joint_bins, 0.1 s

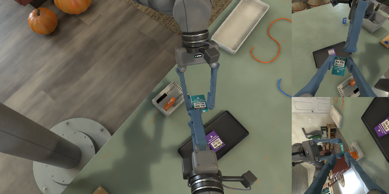R joints 56 9 -31 55 -116 101 -18, 642 42 162, -12 91 -39, 11 -38 -92, 27. L joints 59 33 -50 81 -117 86 -68, 653 93 147, 19 -66 -73, -97 -23 -4, 39. Camera 577 -141 759, -11 36 -93, 99 12 -7

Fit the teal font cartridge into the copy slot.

128 128 128 127 128 128 127 54 128 129 128 129 128 128 129 66
